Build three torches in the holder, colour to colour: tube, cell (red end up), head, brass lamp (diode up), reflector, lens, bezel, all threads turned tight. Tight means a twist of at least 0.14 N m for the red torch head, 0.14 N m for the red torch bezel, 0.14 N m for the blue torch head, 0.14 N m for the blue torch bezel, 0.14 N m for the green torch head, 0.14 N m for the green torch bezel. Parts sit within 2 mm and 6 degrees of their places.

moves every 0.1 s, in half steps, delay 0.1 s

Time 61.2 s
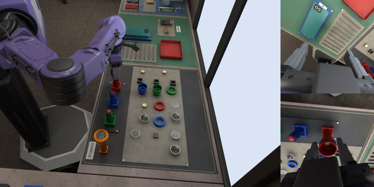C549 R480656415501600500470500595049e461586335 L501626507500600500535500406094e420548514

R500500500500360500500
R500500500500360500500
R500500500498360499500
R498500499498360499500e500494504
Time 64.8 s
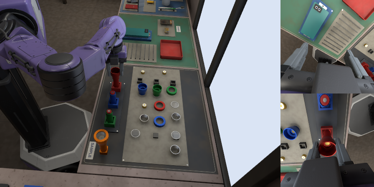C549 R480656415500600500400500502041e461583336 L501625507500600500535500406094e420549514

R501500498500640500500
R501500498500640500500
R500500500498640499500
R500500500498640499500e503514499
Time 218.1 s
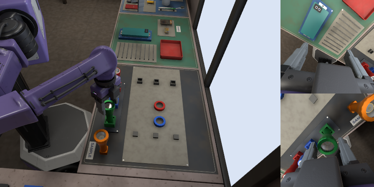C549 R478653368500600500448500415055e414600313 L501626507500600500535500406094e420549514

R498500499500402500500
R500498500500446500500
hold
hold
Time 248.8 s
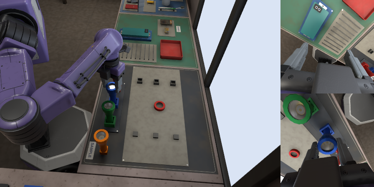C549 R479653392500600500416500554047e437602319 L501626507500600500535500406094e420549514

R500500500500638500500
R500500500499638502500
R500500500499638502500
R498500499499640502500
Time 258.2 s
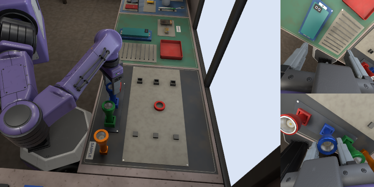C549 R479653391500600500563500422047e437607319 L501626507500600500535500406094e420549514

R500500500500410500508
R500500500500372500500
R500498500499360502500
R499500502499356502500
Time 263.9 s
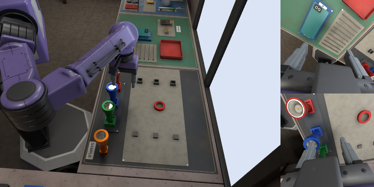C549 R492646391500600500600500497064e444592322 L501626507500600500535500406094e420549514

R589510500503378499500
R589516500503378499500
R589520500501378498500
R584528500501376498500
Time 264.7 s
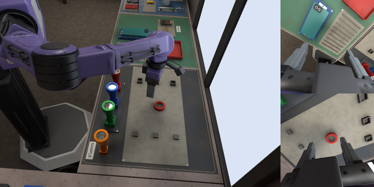C549 R520654391499600500520500598064e459576336 L501625507500600500535500406094e420549514

R547574498501378498500
R533576497501384498500
R520572497501398498500
R510554499501424498500
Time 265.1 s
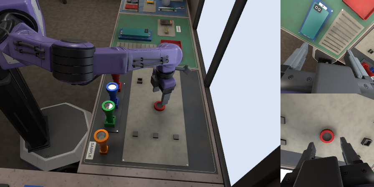C549 R528665391499600500454500589064e466578343 L501626507500600500535500406094e420549514

R503532499500456500500
hold
hold
hold
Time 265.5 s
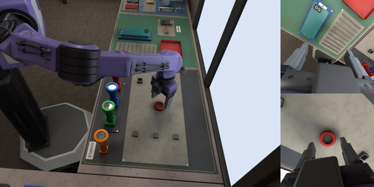C549 R529671391499600500433500574064e468580345 L501626507500600500535500406094e420549514

hold
R500520500501500498500
R499538502
R499552502
R499548502
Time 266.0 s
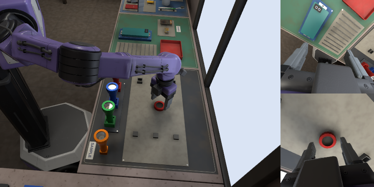C549 R529674391500600500432500574064e468581346 L501625507500600500535500406094e420549514

R500534500
hold
hold
hold
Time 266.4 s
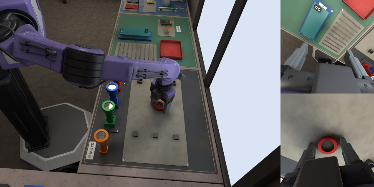C549 R529680391500600500432500574064e470584347 L501626507500600500535500406094e420549514

hold
R500500500500500500479
hold
hold
hold
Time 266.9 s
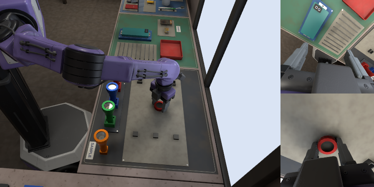C549 R529680391500600500432500574048e470584347 L501626507500600500535500406094e420549514

R500488500500494500500
R499468502500484500494
R497440501500458500500
R494412503500422500500
R485396506500392500500
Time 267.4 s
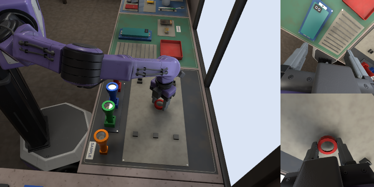C549 R529676391500600500426500568048e469582346 L501626507500600500535500406094e420549514

R475388512500374500500
R460392519497368501500
R446400525497368501500
R429416534497366501500
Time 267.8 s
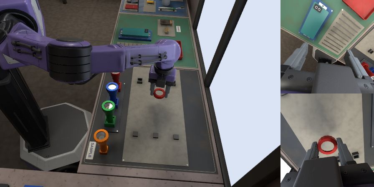C549 R526658393501600501400501509048e464576342 L501626507500600500535500406094e420549514

R416432541499366502500
R405452546499366502500
R398472550499366502500
R395486552499366502500
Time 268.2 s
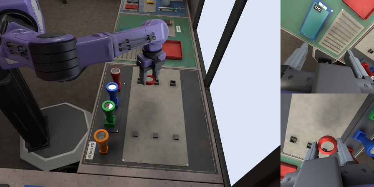C549 R513646399501600500421501438048e458571338 L501626507500600500535500406094e420549514

R394494554499366502500
R392498553499368502500
R392500553499368502500
R401506549501378503500
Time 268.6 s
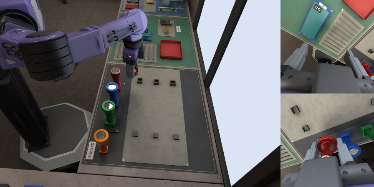C549 R496644408501600499486500401048e456569337 L501626507500600500535500406094e420549514

R419510540501396503500
R442512528501426503500
R469508515500458500500
R485504506500482500500
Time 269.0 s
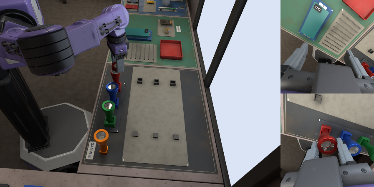C549 R482645415500600500546499411048e456567338 L501625507500600500535500406094e420549514

hold
hold
hold
R500512500
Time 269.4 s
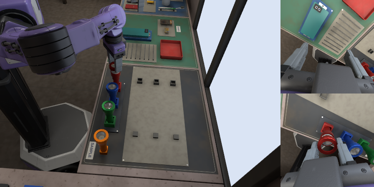C549 R480646415500600500553499415048e456566339 L501625507500600500535500406094e420549514

R500526500
R500534500
R500530500
R499520502
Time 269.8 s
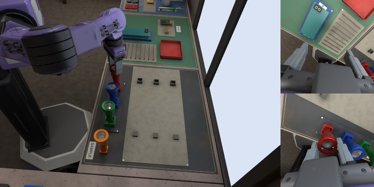C549 R480650415500600500553499415048e457567339 L501626507500600500535500406094e420549514

hold
hold
R500500500
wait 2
R500500500500546500500
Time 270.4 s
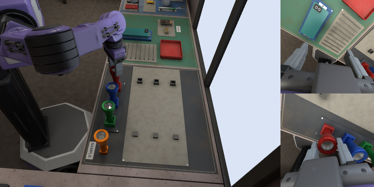C549 R480652415500600500553499415048e458568340 L501626507500600500535500406094e420549514

R500500500500590500500
R500500500500626500500
R500500500501638498500
R500500500501642498500
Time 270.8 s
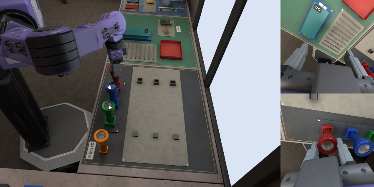C549 R480652415500600499517499401048e458569340 L501625507500600500535500406094e420549514

R500500500501644498500
R500500500502644501500
R499500502502644501500
R499500502501642498500
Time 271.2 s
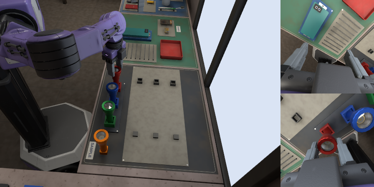C549 R480652415500600500440500420048e459570339 L501626507500600500535500406094e420549514

R500500500501642498500
R500500500501644498500
R500500500501644498500
R502500501500644500500
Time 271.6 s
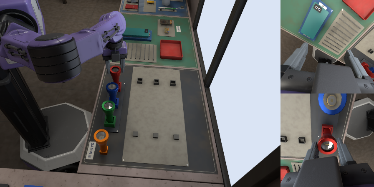C549 R480652415500600500401500488048e459572338 L501626507500600500535500406094e420549514

R502500501500644500500
R502500501501644498500
R500500500501644498500
R500500500501642498500
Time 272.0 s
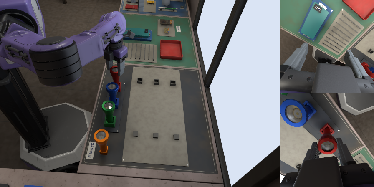C549 R480652415500600500424500564048e459574338 L501625507500600500535500406094e420549514

R500500500500642500500
R500500500500644500500
R500500500500644500500
R499500502500644500500
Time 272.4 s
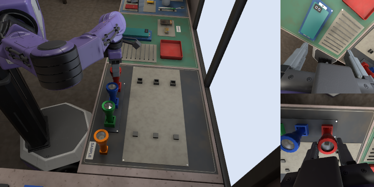C549 R480652415501600500494500600048e459576337 L501625507500600500535500406094e420549514

R499500502500644500500
R500500500502644501500
R500500500502644501500
R500500500502644501500
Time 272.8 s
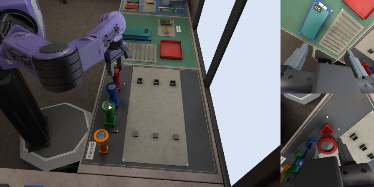C549 R480652415500600500569500572048e460577337 L501625507500600500535500406094e420549514

R500500500500642500500
R500500500500642500500
R500500500500636500500e502518496
R500500500500598500500
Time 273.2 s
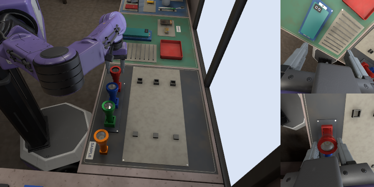C549 R480652415500600500600500500047e460579336 L501625507500600500535500406094e420549514

R500500500500556500500
hold
hold
hold
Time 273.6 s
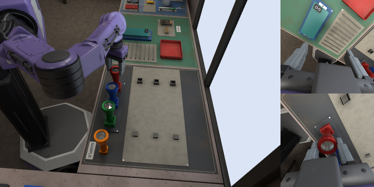C549 R480652415500600500591500458047e460581335 L501625507500600500535500406094e420548514

hold
R500500500500456500510
R500500500500412500508
R500500500500378500500
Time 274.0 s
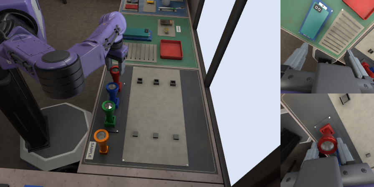C549 R480652415500600500592500461053e460581336 L501626507500600500535500406094e420549514

R500500500500366500500
R500500500500362500500
R499500502500362500500
R499500502500362500500
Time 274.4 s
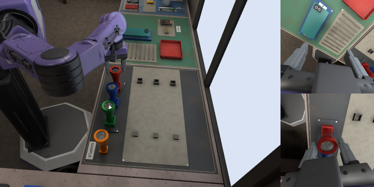C549 R480652415500600500595500531055e460579336 L501626507500600500535500406094e420549514

R500500500500362500500
R500500500500360500500
R500500500500360500500
R500498500500362500500
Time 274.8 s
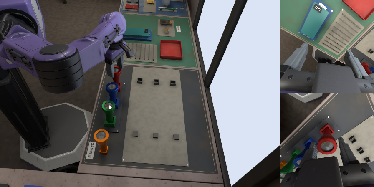C549 R480652416500600500545500590055e460577337 L501626507500600500535500406094e420549514

R500498500500362500500
R500500500500362500500
R500500500500362500500
R498500499500362500500
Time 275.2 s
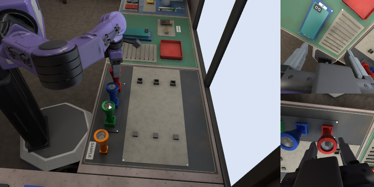C549 R480652416500600500468500595055e460575337 L501626507500600500535500406094e420549514

R498500499500362500500
R500500500500360500500
R500500500500360500500
R500500500500360500500
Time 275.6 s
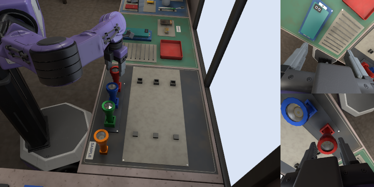C549 R480652415500600500410500544055e459573338 L501626507500600500535500406094e420549514

R500500500500362500500
R500500500500362500500
R500498500500362500500
R500498500500362500500
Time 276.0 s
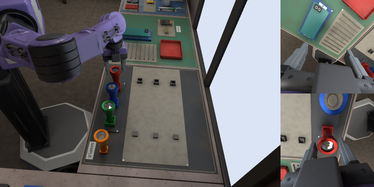C549 R480652415501600500406501467055e459572338 L501626507500600500535500406094e420549514

R500500500499362502500
R499500502499362502500
R500500500500360500500
R500500500500360500500
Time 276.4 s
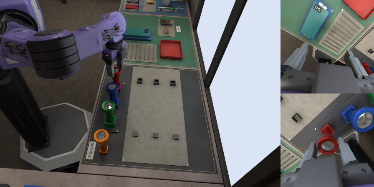C549 R480652415500600500457500410055e459570339 L501625507500600500535500406094e420549514

R500500500500362500500
R500498500500362500500
R500500500500368500500
R500500500500404500500
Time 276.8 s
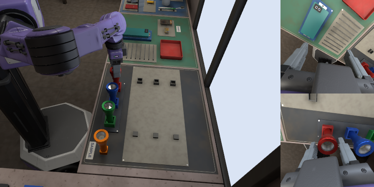C549 R480652415500600500534500406055e458568340 L501625507500600500535500406094e420549514

hold
hold
hold
hold
